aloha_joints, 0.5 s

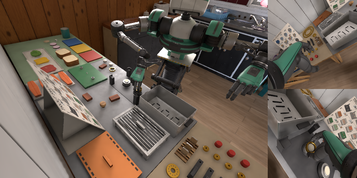R joints 89 45 -97 117 42 -67 74, 497 -72 42, 2 0 -100, 98 17 2, 40, tips 14 17 124, 24 72 125, 7 73 124, -10 43 56, -22 42 51. L joints 87 91 -62 110 93 -69 4, 474 398 236, 0 0 -100, -97 26 0, 64, tips 15 -7 125, 24 -86 126, 6 -86 125, -10 -40 66, -22 -39 59. Torso joints 229. Base. Camera 1134 233 638, -67 -36 -65, -52 85 7
[1.517, 1.592, -1.076, 1.911, 1.627, -1.210, 0.073, 0.67, 0.015, -0.007, 0.125, 0.024, -0.086, 0.126, 0.006, -0.086, 0.125, -0.010, -0.040, 0.066, -0.022, -0.039, 0.059, 1.560, 0.790, -1.685, 2.046, 0.732, -1.168, 1.284, 0.42, 0.014, 0.017, 0.124, 0.024, 0.072, 0.125, 0.007, 0.073, 0.124, -0.010, 0.043, 0.056, -0.022, 0.042, 0.051, 0.229, 0.000, 0.000, 0.000]

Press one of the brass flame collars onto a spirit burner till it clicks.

[1.520, 1.594, -1.073, 1.914, 1.629, -1.213, 0.074, 0.68, 0.015, -0.006, 0.124, 0.024, -0.086, 0.126, 0.006, -0.086, 0.125, -0.010, -0.040, 0.065, -0.021, -0.039, 0.059, 1.569, 0.795, -1.674, 2.056, 0.762, -1.186, 1.270, 0.27, 0.019, 0.064, 0.106, 0.021, 0.049, 0.118, 0.006, 0.050, 0.116, -0.010, 0.043, 0.056, -0.022, 0.042, 0.051, 0.229, 0.000, 0.000, 0.000]
